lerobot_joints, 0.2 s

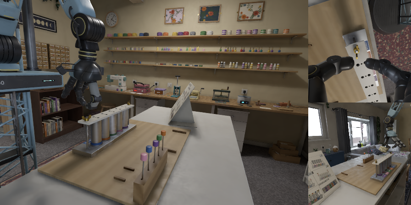R joints -3 24 2 124 3 39 -163, 543 54 211, -13 4 -99, -96 25 13, 20, tips 0 -23 158, 30 123 159, 0 21 160, -30 124 158. Torso joints 618. Base. Camera 1042 -391 369, -42 88 -21, 90 44 5
{"j1.pos": -2.8, "j2.pos": 24.3, "j3.pos": 2.4, "j4.pos": 124.5, "j5.pos": 2.8, "j6.pos": 38.5, "j7.pos": -162.8, "grip.pos": 13, "thumb_x.pos": 0.0, "thumb_y.pos": -22.5, "thumb_z.pos": 157.6, "index_x.pos": 30.3, "index_y.pos": 122.7, "index_z.pos": 158.8, "middle_x.pos": 0.0, "middle_y.pos": 20.7, "middle_z.pos": 160.0, "ring_x.pos": -30.3, "ring_y.pos": 123.5, "ring_z.pos": 158.1, "t1.pos": 618.0, "forward.pos": 0.0, "left.pos": 0.0, "turn_left.pos": 0.0}

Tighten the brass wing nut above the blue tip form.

{"j1.pos": -2.9, "j2.pos": 23.4, "j3.pos": 2.2, "j4.pos": 124.3, "j5.pos": 2.9, "j6.pos": 39.6, "j7.pos": -162.9, "grip.pos": 13, "thumb_x.pos": 0.0, "thumb_y.pos": -22.4, "thumb_z.pos": 157.6, "index_x.pos": 30.3, "index_y.pos": 124.3, "index_z.pos": 156.3, "middle_x.pos": 0.0, "middle_y.pos": 21.0, "middle_z.pos": 159.9, "ring_x.pos": -30.3, "ring_y.pos": 125.2, "ring_z.pos": 157.2, "t1.pos": 593.2, "forward.pos": -0.1, "left.pos": 0.0, "turn_left.pos": 0.0}
